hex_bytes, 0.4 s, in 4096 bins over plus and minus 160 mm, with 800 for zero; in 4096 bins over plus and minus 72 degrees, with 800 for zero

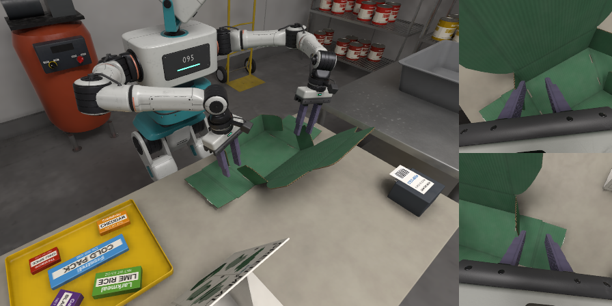R 14 605 637, 18 98 7, -64 17 -75, 45. L 284 605 838, -12 98 -15, -90 -17 -41, 45. Base. Camera 734, 1 65 76, 100 -1 0

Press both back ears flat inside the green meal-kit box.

8F65E587C84D785745A5F6535CA7767CD7CC77CA53800800800
